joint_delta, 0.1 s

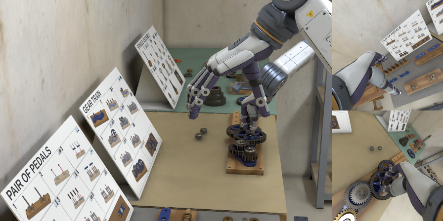R joints 88 85 -111 131 41 -90 122, 390 -435 86, 1 1 -100, 38 -92 0, 17, tips 15 30 124, 23 62 125, 6 63 125, -10 43 56, -22 42 51. L joints 99 75 -55 119 88 -100 42, 440 337 418, 0 0 -100, -100 0 0, 96, tips 15 12 123, 21 -106 124, 4 -106 125, -13 -107 122, -28 -104 102. Torso joints 711. Base. Camera 422 1222 727, 13 -93 -33, -99 -14 -2

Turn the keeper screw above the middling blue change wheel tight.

R511405502420655377749485t503511497i499493498m500496499r500499500l500500500 L495505498505499506501500 T503 B500500500
